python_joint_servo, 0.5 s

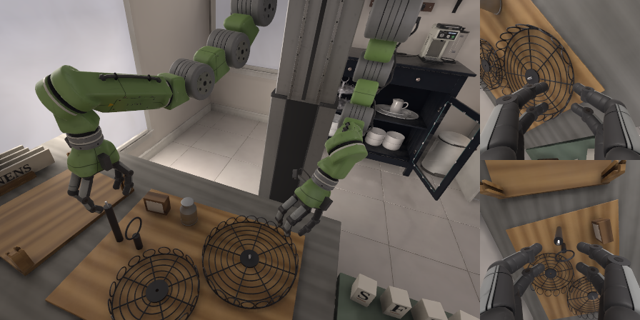R joints 14 48 11 46 50 -133 -133, 659 -336 186, 0 1 -100, -98 19 0, 53, tips 18 -35 146, 18 34 146, -18 34 146, -18 -34 146. L joints -6 -26 45 86 47 -103 -2, 479 89 82, 31 -29 -91, -67 61 -42, 37, tips 18 27 147, 18 -26 146, -18 -26 146, -18 27 146. Torso joints 744. Base. Camera 946 89 614, -77 -26 -59, -36 93 6
right.servo_j([0.237, 0.846, 0.187, 0.805, 0.866, -2.326, -2.329])
right.gripper.move(0.053)
right.move_thumb(0.018, -0.035, 0.146)
right.move_index(0.018, 0.034, 0.146)
right.move_middle(-0.018, 0.034, 0.146)
right.move_ring(-0.018, -0.034, 0.146)
left.servo_j([-0.113, -0.449, 0.789, 1.509, 0.816, -1.801, -0.043])
left.gripper.move(0.037)
left.move_thumb(0.018, 0.027, 0.147)
left.move_index(0.018, -0.026, 0.146)
left.move_middle(-0.018, -0.026, 0.146)
left.move_ring(-0.018, 0.027, 0.146)
torso.move(0.744)
base.move(0.000, 0.000, 0.000)

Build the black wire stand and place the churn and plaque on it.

right.servo_j([0.232, 0.872, 0.152, 0.786, 0.826, -2.281, -2.391])
right.gripper.move(0.054)
right.move_index(0.018, 0.035, 0.146)
right.move_middle(-0.018, 0.035, 0.146)
left.servo_j([-0.110, -0.447, 0.781, 1.505, 0.814, -1.790, -0.052])
left.gripper.move(0.038)
left.move_ring(-0.018, 0.027, 0.147)
